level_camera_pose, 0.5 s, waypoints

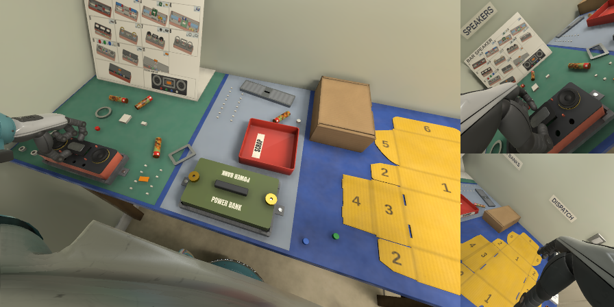R 500 157 2, 0 100 0, 31 0 95, 96, tips 15 -12 123, 21 106 124, 4 106 125. L -404 414 288, 6 100 -1, -31 1 -95, 20, tips 18 -22 107, 17 -70 108, 6 -45 63. Base. Head 18 57. Camera 470, 0 84 54, 100 0 0
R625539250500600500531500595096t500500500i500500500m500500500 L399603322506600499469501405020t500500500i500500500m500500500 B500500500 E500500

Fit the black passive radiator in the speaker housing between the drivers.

L399605322506600499467501406005t500491496i501510496
